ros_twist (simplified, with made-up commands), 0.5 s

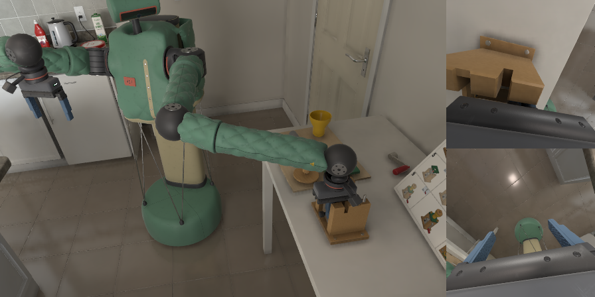R 684 0 361, 0 0 -100, 0 -100 0, 110. L 670 869 64, 0 0 -100, 36 -93 0, 2. Base. Camera 1396 778 824, -77 -25 -58, -25 97 -8

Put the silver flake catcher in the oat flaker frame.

right_twist: {linear: {x: 0.000, y: 0.001, z: 0.000}, angular: {x: 0.00, y: 0.00, z: 0.00}}
right_gripper: {position: 0.110}
left_twist: {linear: {x: 0.000, y: 0.000, z: -0.003}, angular: {x: -0.01, y: 0.01, z: 0.00}}
left_gripper: {position: 0.026}
cmd_vel: {linear: {x: 0.000, y: 0.000}, angular: {z: 0.000}}
